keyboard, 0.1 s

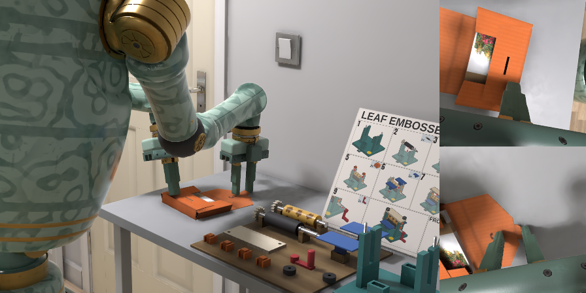R 59 540 1562, -4 100 -2, 81 4 59, 29. L -99 520 1490, 16 94 -31, -79 -7 -61, 0. Camera 558, 0 27 96, 100 -1 0

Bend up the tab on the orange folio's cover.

R> a1 x1
